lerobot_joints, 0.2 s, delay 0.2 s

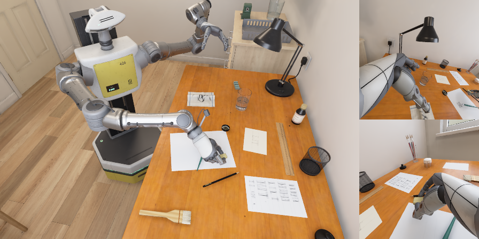R joints 93 17 -73 55 -129 51 -69, 813 179 58, 30 62 -72, 90 -43 0, 7, tips 17 34 122, 18 67 123, 7 48 68, -11 46 61. L joints -18 73 82 125 -94 96 -94, 354 481 275, 65 -45 -61, -56 -83 1, 104, tips 9 10 133, 25 -112 135, 7 -113 135, -11 -113 131. Torso joints 453. Camera 1162 -257 801, -60 38 -70, 54 84 -1
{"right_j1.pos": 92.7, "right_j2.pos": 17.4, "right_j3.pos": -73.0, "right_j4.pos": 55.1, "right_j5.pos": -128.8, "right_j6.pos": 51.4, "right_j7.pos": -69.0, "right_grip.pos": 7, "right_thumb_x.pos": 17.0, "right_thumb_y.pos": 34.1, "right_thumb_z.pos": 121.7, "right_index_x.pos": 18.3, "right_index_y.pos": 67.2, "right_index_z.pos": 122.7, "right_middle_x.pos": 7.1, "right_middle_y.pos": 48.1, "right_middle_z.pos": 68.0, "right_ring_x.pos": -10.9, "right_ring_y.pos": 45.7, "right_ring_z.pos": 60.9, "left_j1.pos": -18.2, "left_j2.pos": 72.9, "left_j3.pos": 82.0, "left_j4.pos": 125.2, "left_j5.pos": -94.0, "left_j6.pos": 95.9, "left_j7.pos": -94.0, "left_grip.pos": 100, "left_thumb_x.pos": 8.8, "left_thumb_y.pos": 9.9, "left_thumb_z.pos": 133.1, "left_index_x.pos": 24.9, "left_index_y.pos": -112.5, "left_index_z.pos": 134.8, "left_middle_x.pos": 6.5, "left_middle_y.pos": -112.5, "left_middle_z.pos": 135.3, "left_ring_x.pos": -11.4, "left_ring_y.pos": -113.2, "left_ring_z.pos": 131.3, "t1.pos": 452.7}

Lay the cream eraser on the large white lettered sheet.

{"right_j1.pos": 93.0, "right_j2.pos": 13.2, "right_j3.pos": -74.8, "right_j4.pos": 55.0, "right_j5.pos": -132.7, "right_j6.pos": 54.3, "right_j7.pos": -62.1, "right_grip.pos": 0, "right_thumb_x.pos": 16.9, "right_thumb_y.pos": 41.5, "right_thumb_z.pos": 119.7, "right_index_x.pos": 19.4, "right_index_y.pos": 61.1, "right_index_z.pos": 120.2, "right_middle_x.pos": 7.1, "right_middle_y.pos": 48.2, "right_middle_z.pos": 68.0, "right_ring_x.pos": -10.8, "right_ring_y.pos": 44.9, "right_ring_z.pos": 61.2, "left_j1.pos": -18.2, "left_j2.pos": 72.9, "left_j3.pos": 81.9, "left_j4.pos": 125.3, "left_j5.pos": -94.0, "left_j6.pos": 95.9, "left_j7.pos": -93.9, "left_grip.pos": 100, "left_thumb_x.pos": 8.8, "left_thumb_y.pos": 9.9, "left_thumb_z.pos": 133.1, "left_index_x.pos": 24.9, "left_index_y.pos": -112.5, "left_index_z.pos": 134.8, "left_middle_x.pos": 6.5, "left_middle_y.pos": -112.5, "left_middle_z.pos": 135.3, "left_ring_x.pos": -11.4, "left_ring_y.pos": -113.2, "left_ring_z.pos": 131.3, "t1.pos": 452.7}
